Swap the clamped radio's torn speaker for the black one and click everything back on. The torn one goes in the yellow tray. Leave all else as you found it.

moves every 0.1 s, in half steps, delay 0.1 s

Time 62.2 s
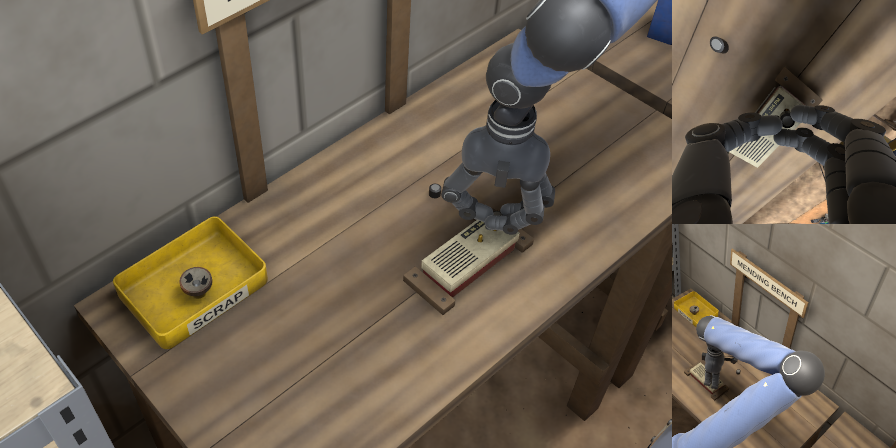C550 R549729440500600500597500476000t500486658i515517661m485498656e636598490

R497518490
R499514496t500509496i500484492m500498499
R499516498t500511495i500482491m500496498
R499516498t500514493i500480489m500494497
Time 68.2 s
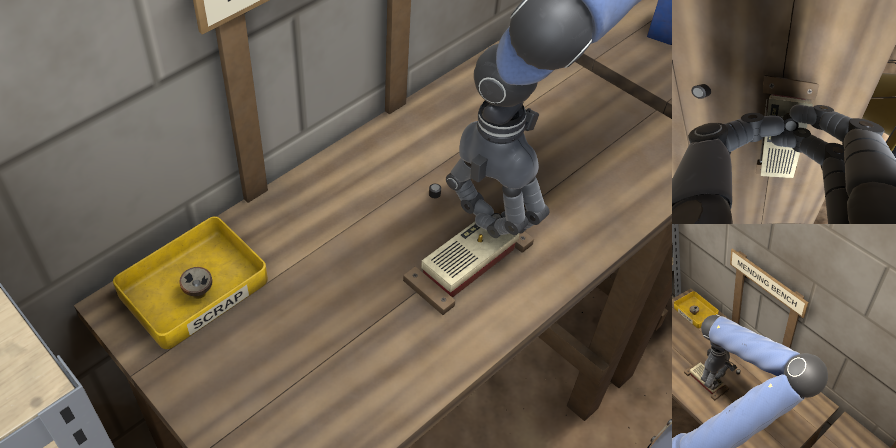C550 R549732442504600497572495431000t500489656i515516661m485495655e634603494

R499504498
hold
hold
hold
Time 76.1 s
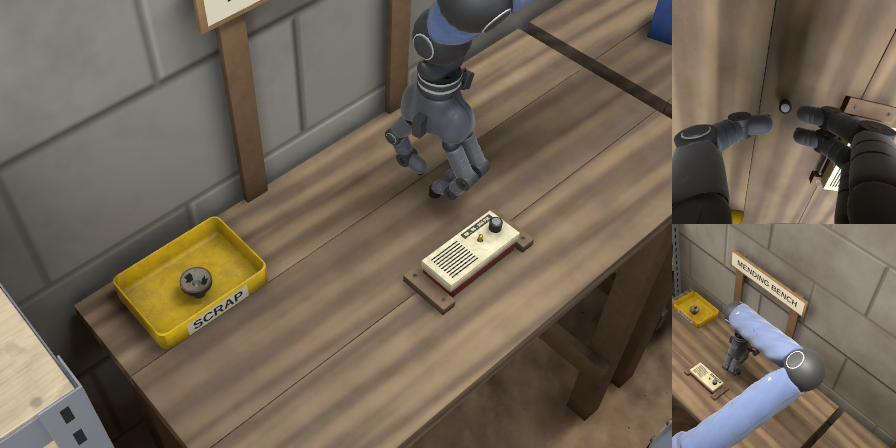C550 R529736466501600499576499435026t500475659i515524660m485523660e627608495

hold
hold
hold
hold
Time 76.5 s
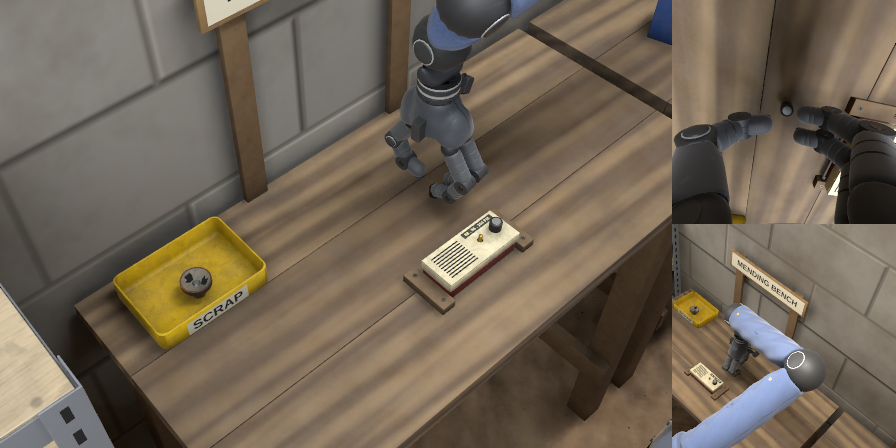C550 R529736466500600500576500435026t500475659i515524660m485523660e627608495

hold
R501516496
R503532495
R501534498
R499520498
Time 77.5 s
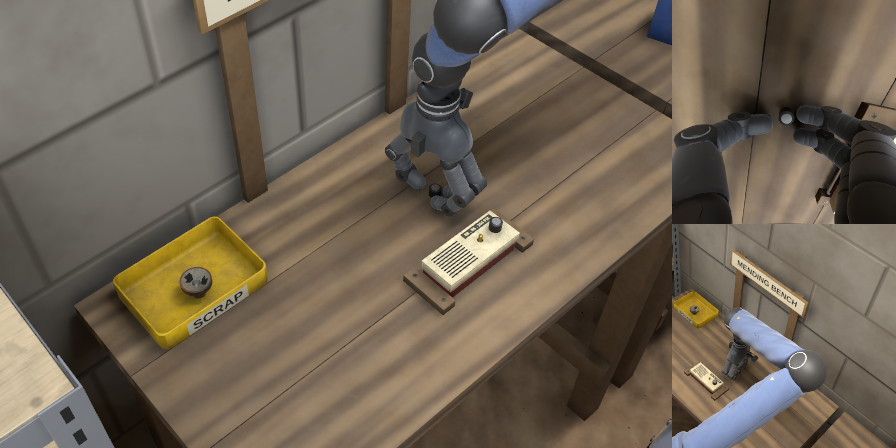C550 R530742466500600500576500435026t500475659i515524660m485523660e624612497

R501498498t500505500i500495500m500495500
hold
Ri500495500m500495500
Rt500503500i500495500m500495500
Rt500503500i500495500m500495500
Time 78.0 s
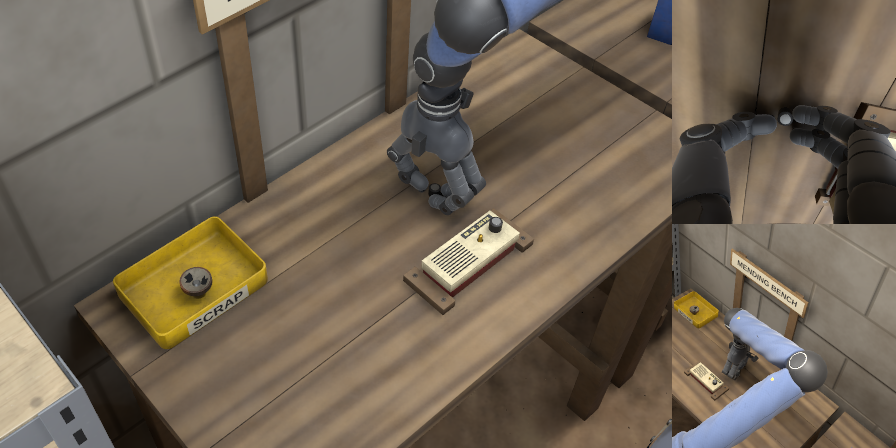C550 R530742466500600500576500435015t500480659i515518660m485517660e625612497

Rt500503500i500495500m500495500
Rt500499500i500501500m500495500
Ri500501499m500495500
Rm500495500
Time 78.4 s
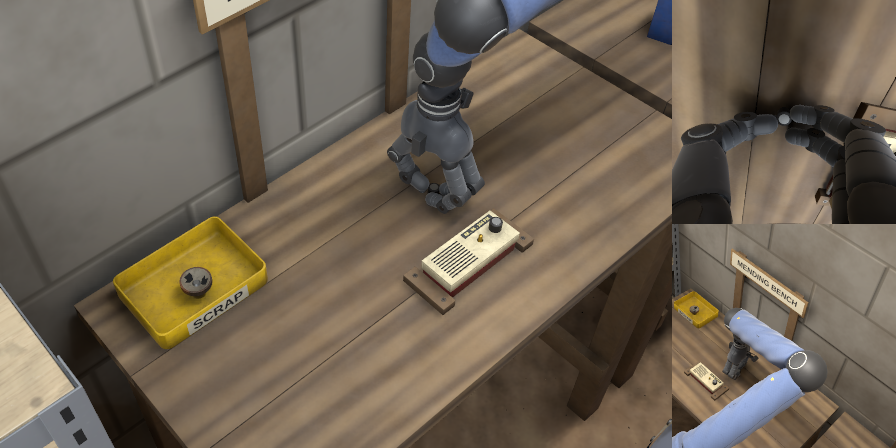C550 R530742466500600500576500435011t500480659i515517660m485511660e625612497

Rt500501499i500499500m500501500
Rt500510495i500492497m500495497
Rt500519489i500485493m500488492
Rt500523485i500480489m500483489
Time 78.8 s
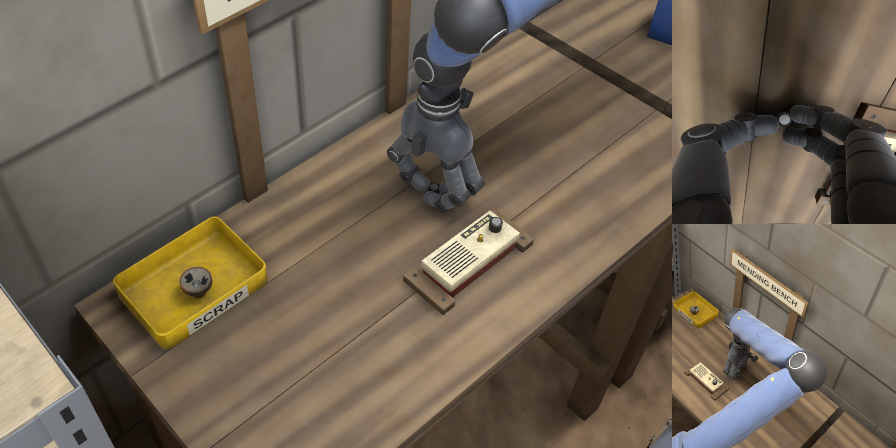C550 R530742466500600500576500435004t500484658i515517660m485505657e625612497

Rt500521486i500479488m500488492
R501488498t500521486i500474485m500492496
R501472498m500492496e509486493
R502452491t500521486i500473484m500491495e515474486
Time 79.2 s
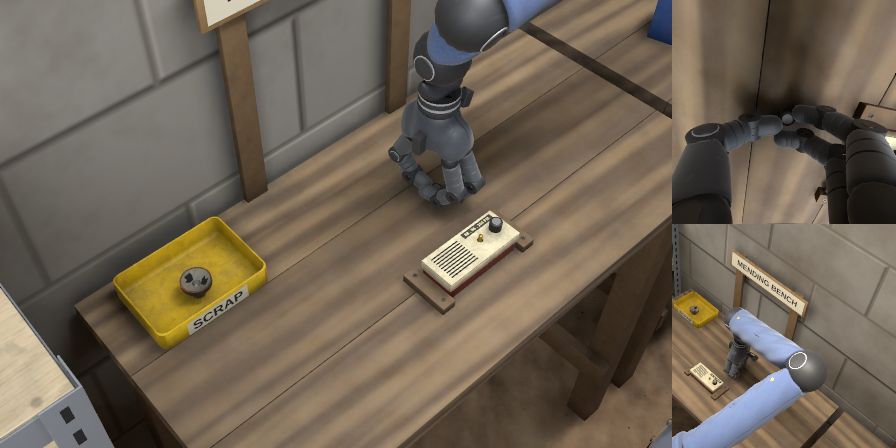C550 R530740466500600500576500435000t500487658i515519662m485498654e626610497

R507434479i500472484m500491495e522466481
R518434453e524466481
R532450422t500522485i500471483m500491494e520470482
R544472398e510478485
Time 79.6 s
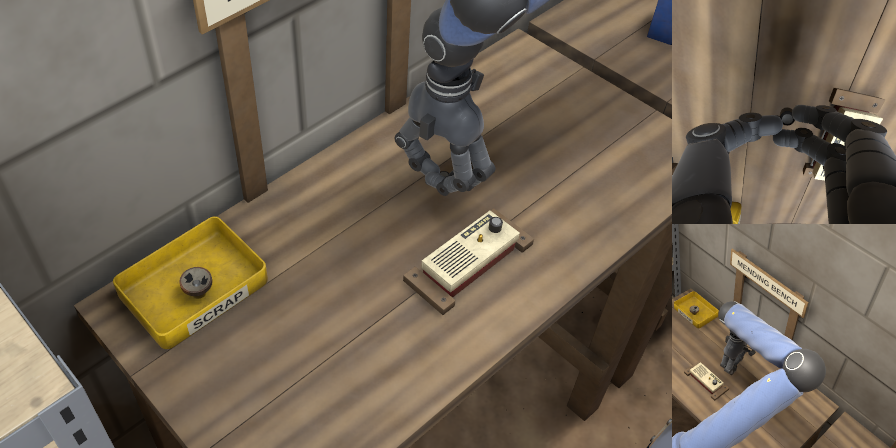C550 R534728457500600500576500435000t500487658i515519662m485498655e630603492

R547488392e501486487
R540502404e494494493
R530512427i500470482m500490493e489502499
R519512455e490506503
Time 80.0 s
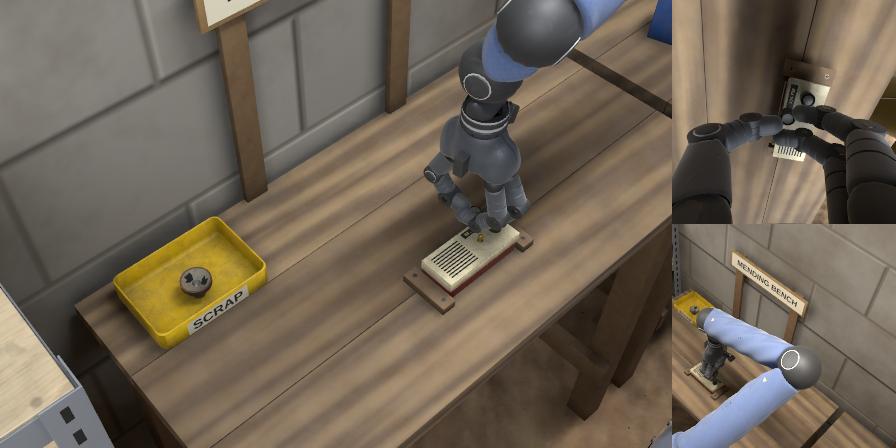C550 R542728438500600501576501435000t500487658i515519662m485498655e629600489

R509506479
hold
hold
hold
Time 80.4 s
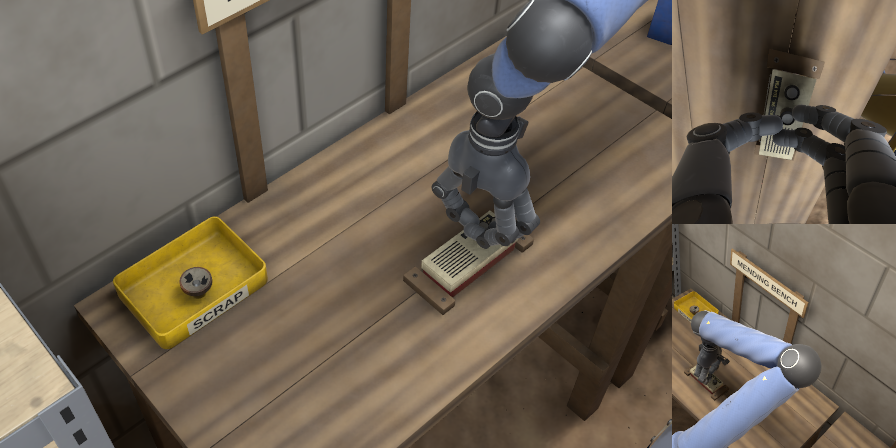C550 R543729436500600500576500435000t500487659i515519662m485497655e629600490

hold
Rt500522485i500469481
hold
hold
R496504495506500500500
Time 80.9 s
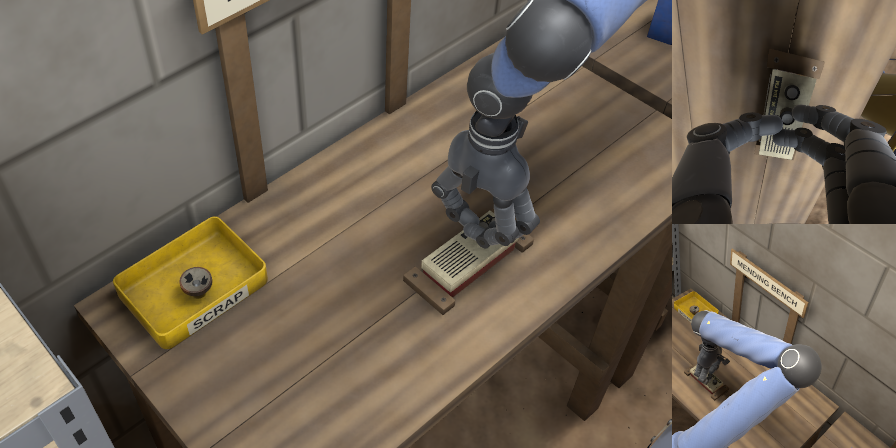C550 R543729436500600500576500435000t500487659i515519663m485497656e629600490

R494508493510500499500
R493510491
R496508495
R499510496
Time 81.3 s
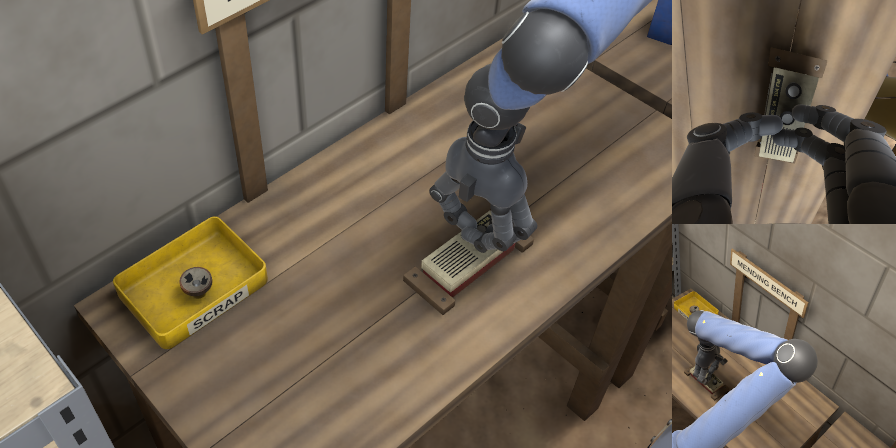C550 R543730435501600505576503435000t500487659i515519663m485497656e625599487

R499514496
Rt500522485i500469479
hold
hold
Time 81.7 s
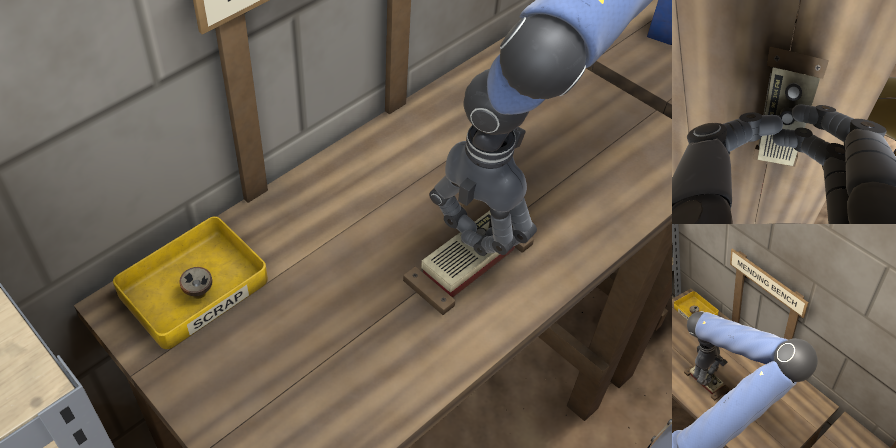C550 R543732435501600504576502435000t500487659i515519663m485497656e624600488

R499490498
R502480499
R502482499
R501490498
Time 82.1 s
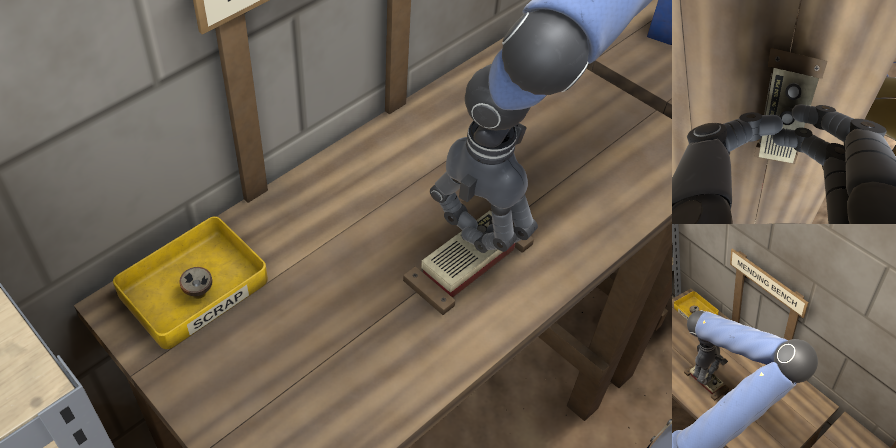C550 R543730435500600504576503435000t500487659i515519663m485497656e626599487

hold
hold
R499498498
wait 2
R499500496502500501500
R498504494501500504500t500522486i500468478
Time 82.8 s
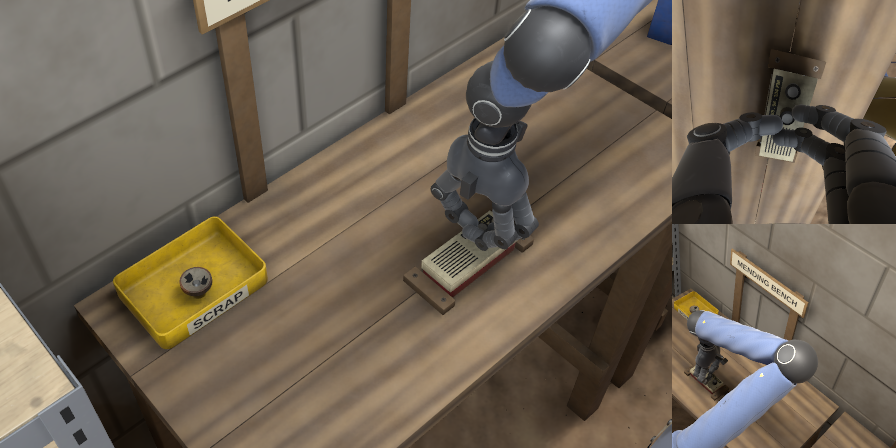C550 R543730435500600505576503435000t500487659i515519663m485497656e625599487

R498506494
R499508498
R499508498
R499510496
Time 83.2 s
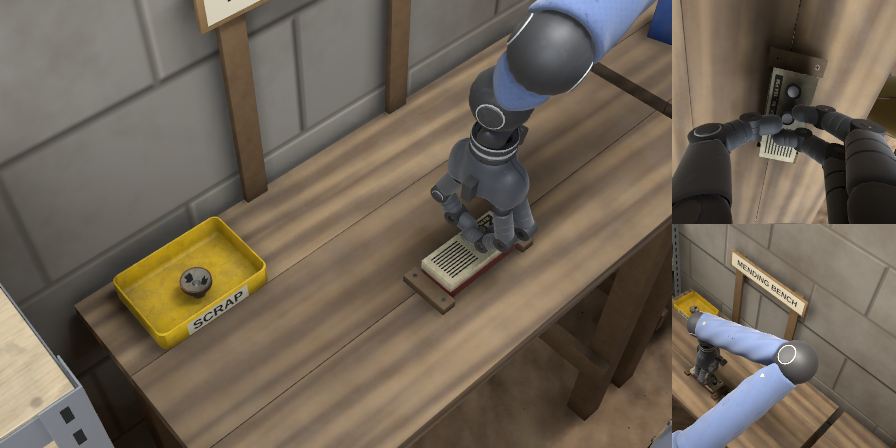C550 R543731435499600505576504435000t500487659i515519663m485497656e625600488

R499504496e498498499
Re501496498
hold
hold
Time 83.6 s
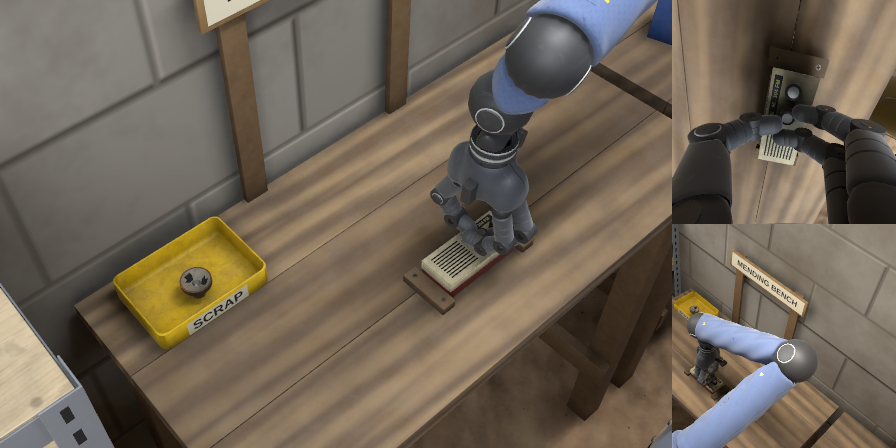C550 R543732435499600505576504435000t500487659i515519663m485497656e625599487

hold
R499504496
R499508496
R499512496
R499516496
R499520498t500524482i500471484
R499522498
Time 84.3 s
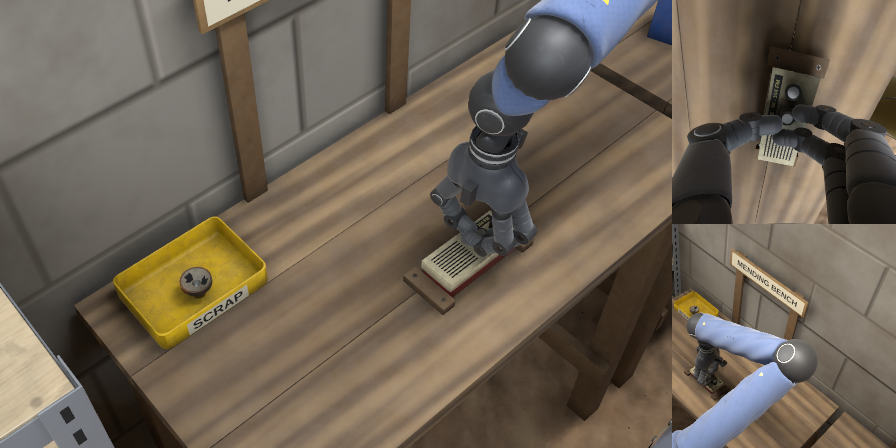C550 R543733435499600505576504435000t500487659i515519662m485497656e624600488

R499524496
R499526496
R501526496
R501524496
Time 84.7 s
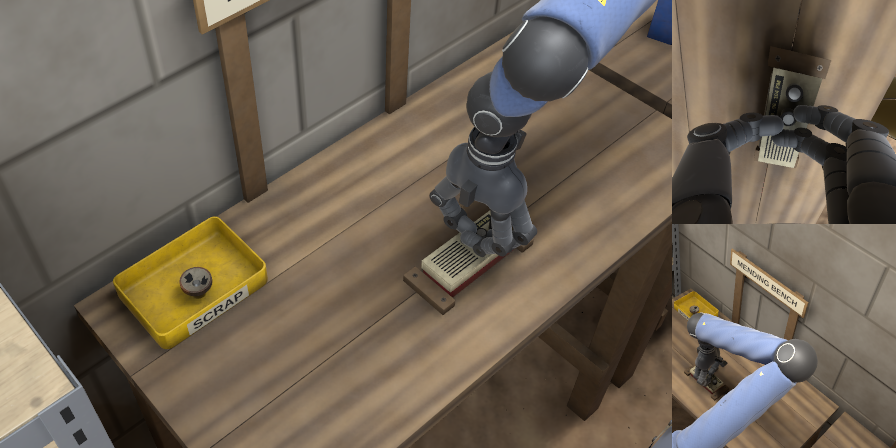C550 R543733435499600505576504435000t500488657i515520661m485497655e624600488

R501518496
R501510496501500502500
R501502496
R501496496
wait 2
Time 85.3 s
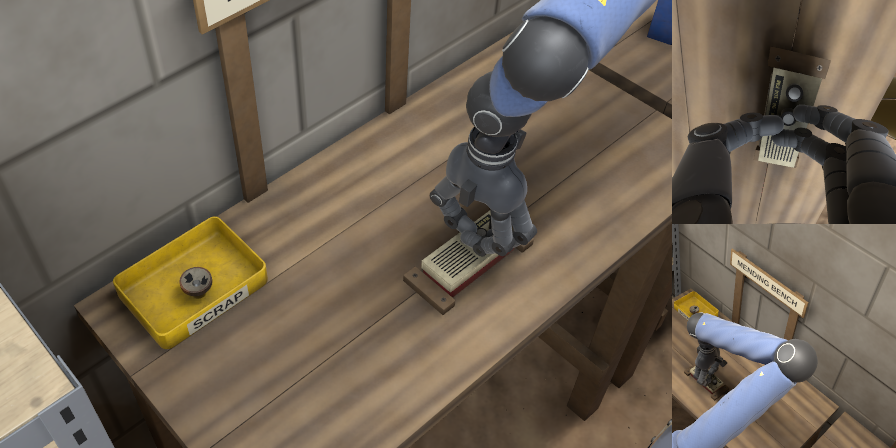C550 R543733435499600505576504435000t500488658i515520662m485497656e624600488

hold
Rt500512492i500484493m500495496
Rt500500499i500499500m500499500
Rt500499500i500501500m500502500
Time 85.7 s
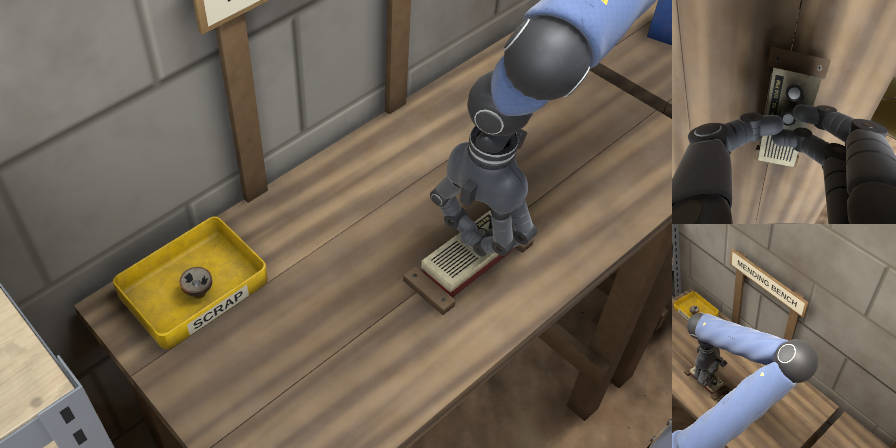C550 R543732435499600505576504435000t500487658i515520663m485497656e624600488

Rt500497500i500503500m500503500
R499498496t500497500i500504500m500504500
R499492496t500493500i500507499m500513501
R499472498t500486500i500513498m500520502
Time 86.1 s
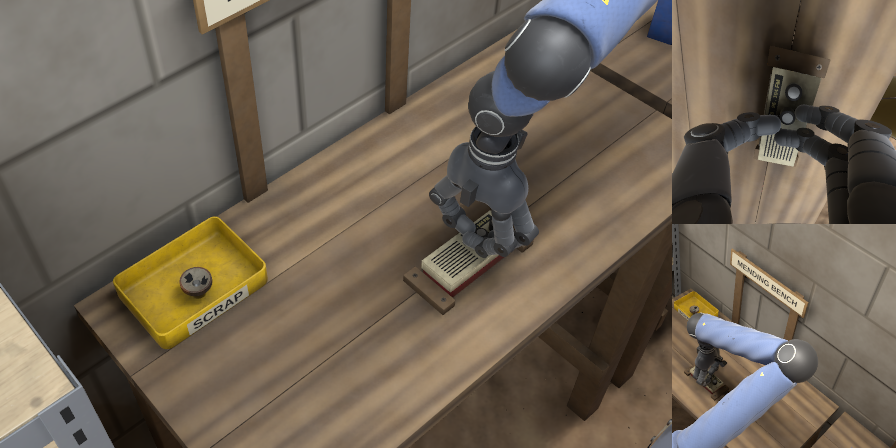C550 R543732435499600505576504435008t500483659i515524662m485503656e625600488

R501448498501500502500t500480502i500519509m500526505
R503426495506500513500t500481509i500523517m500534518e561464489
R503416495510498528500t500476517i500520513m500528518e586460487
R505414495514498542500t500473514i500520505m500528512e606466493
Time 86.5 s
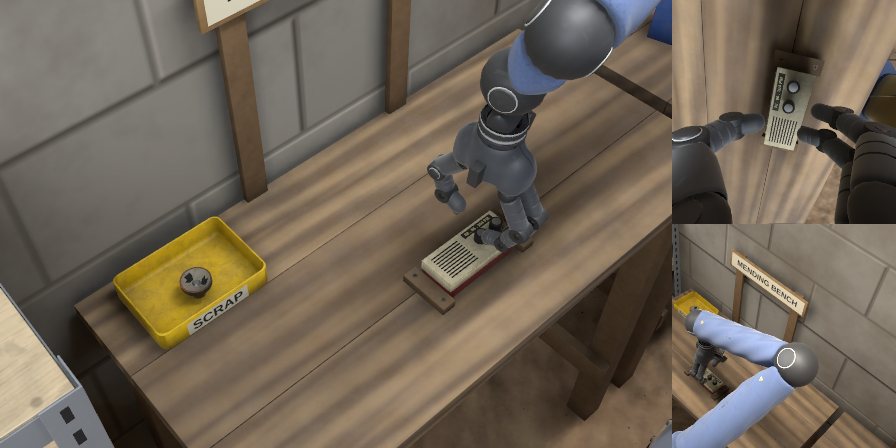C550 R543719435489599509575514436065t500458669i515550677m485540673e636593485

R507420496515500548500t500472508i500525502m500526505e612478500
R507424496516500551500t500473502i500527501m500528502e608486501
R503428495516498551500t500473500i500527500m500531501e599492499
R501436496513498538500t500482501m500522501e578494497
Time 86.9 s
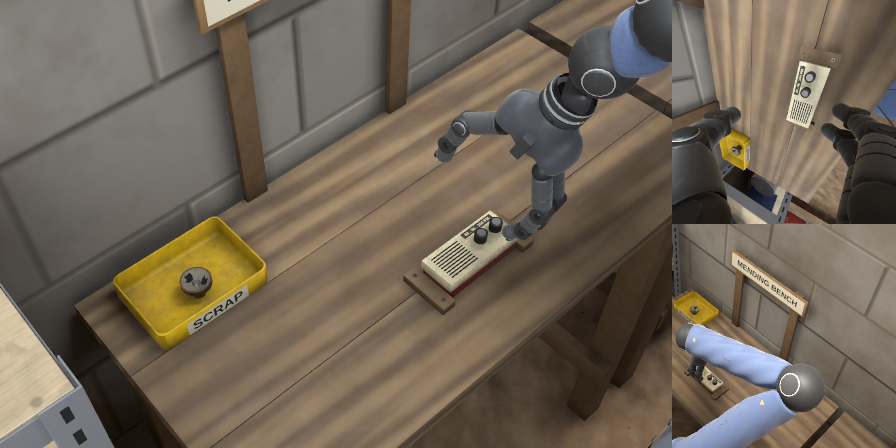C550 R543702435454587519564547440135t500421677i515582679m485575679e658588484

R501448496508500523500m500515500
R499468496t500494499m500507499
R499488498501500504500t500496499
hold
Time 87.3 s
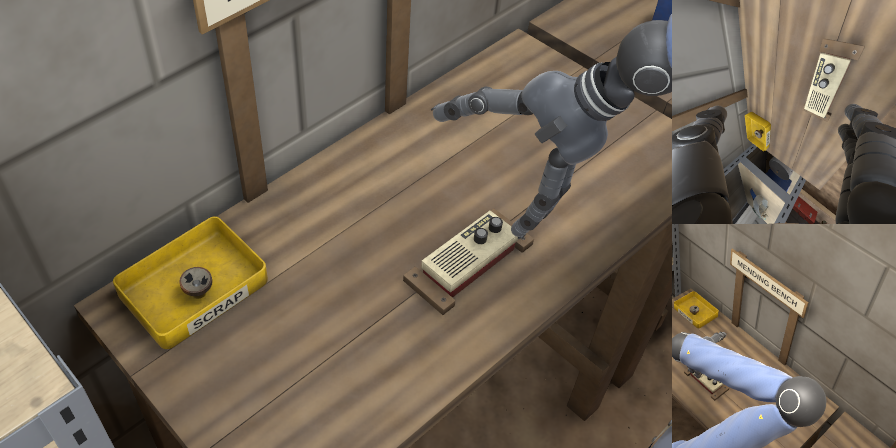C550 R543695435446581522559556442152t500409677i515591678m485590678e664587482

hold
hold
hold
R499498496
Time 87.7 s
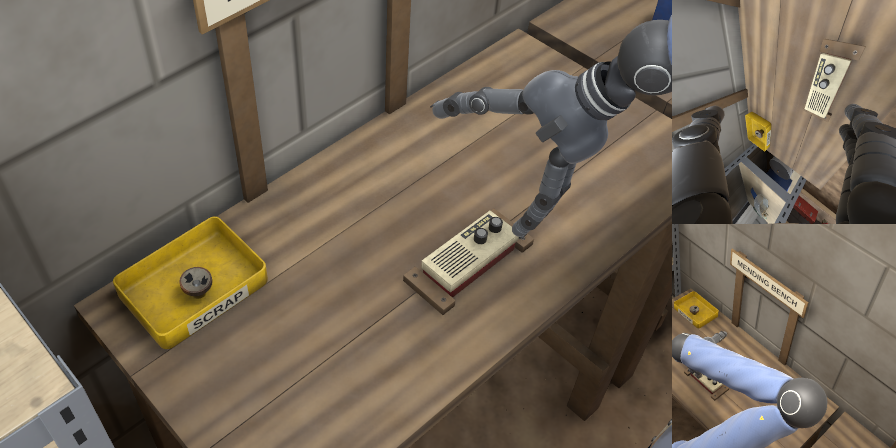C550 R543695435445581522559556441152t500408677i515591678m485591678e665587483

hold
hold
hold
hold
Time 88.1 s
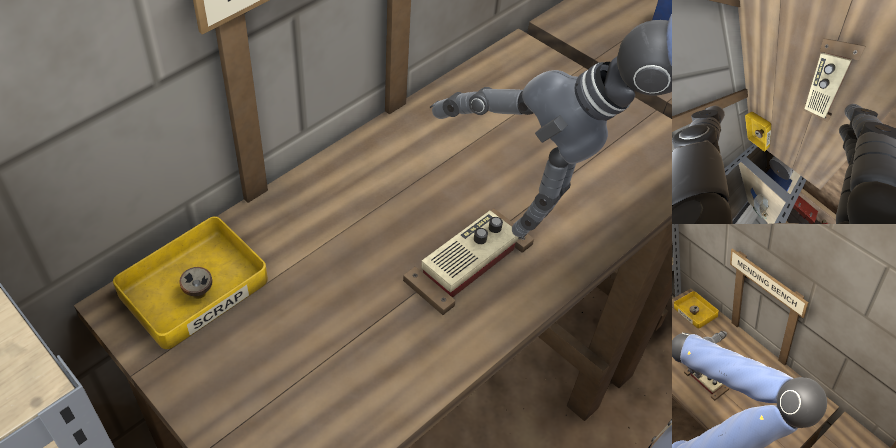C550 R543695435445581522559556441152t500408677i515591678m485591678e665587483

hold
hold
hold
hold
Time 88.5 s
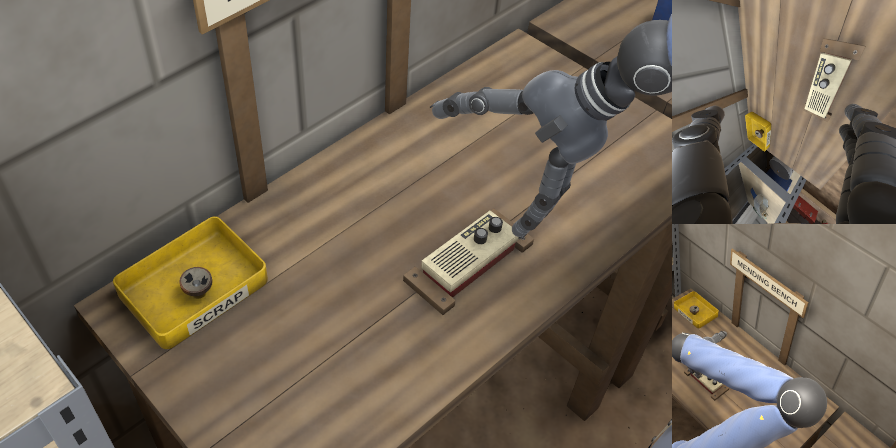C550 R543695435445581522559556441152t500408677i515591678m485591678e665587483

done
